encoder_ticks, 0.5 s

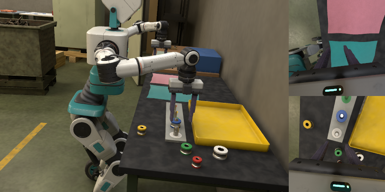R joints 108 84 -97 98 -86 100 -76, 390 -493 116, 0 1 -100, 100 0 0, 67. L joints 108 60 -90 123 -73 98 -26, 360 241 152, 0 0 -100, 100 0 0, 55. Torso joints 282. Base. Camera 177 -1420 567, 5 93 -36, 100 -3 7
3273,3008,946,3164,1068,3188,1187,67,3281,2731,1027,3448,1213,3166,1756,55,282,0,0,2048

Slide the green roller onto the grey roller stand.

3260,3017,974,2986,1021,3212,988,70,3281,2731,1027,3448,1213,3166,1756,55,282,0,0,2048
